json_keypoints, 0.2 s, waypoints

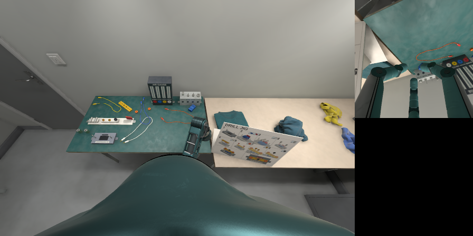R 454 -178 1006, 53 -3 -85, 69 59 41, 34, tips 0 -25 152, 22 13 152, -22 13 152. Base. Camera 100 -5 1717, 55 -4 -83, -7 -100 0
{"arm": {"points": [390.4, -174.2, 1106.9, 435.7, -194.2, 994.3, 473.2, -162.5, 1016.7], "thumb": [0.0, -24.9, 152.3], "index": [22.1, 12.8, 152.3], "middle": [-22.0, 12.7, 152.2]}, "base": [0.0, 0.0, 0.000]}

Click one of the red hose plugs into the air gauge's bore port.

{"arm": {"points": [375.4, -153.6, 1064.6, 421.4, -159.4, 950.7, 463.6, -141.5, 979.7], "thumb": [0.0, -25.2, 152.4], "index": [22.5, 12.8, 152.4], "middle": [-22.2, 13.1, 152.3]}, "base": [0.0, 0.0, 0.001]}
